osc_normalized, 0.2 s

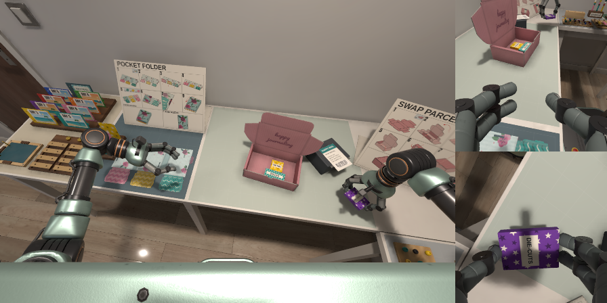R 367 -461 893, 0 0 -100, 88 48 0, 64, tips 0 -43 146, 12 39 147, -12 39 147. L 467 191 969, -1 -88 -47, -100 1 0, 34, tips 0 26 145, 12 -25 147, -12 -25 147. Base. Head 0 56. Camera 123 -1 1545, 56 0 -83, 0 -100 0

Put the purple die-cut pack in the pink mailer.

[0.113, 0.266, 0.036, -0.001, 0.000, 0.181, 0.21, 0.000, 0.000, 0.000, 0.000, 0.000, 0.000, 0.000, 0.000, 0.000, 0.000, 0.000, 0.000, 0.000, 0.000, 0.000, 0.47, 0.000, 0.000, 0.000, 0.000, 0.000, 0.000, 0.000, 0.000, 0.000, 0.000, 0.000, 0.000, 0.000, 0.000]
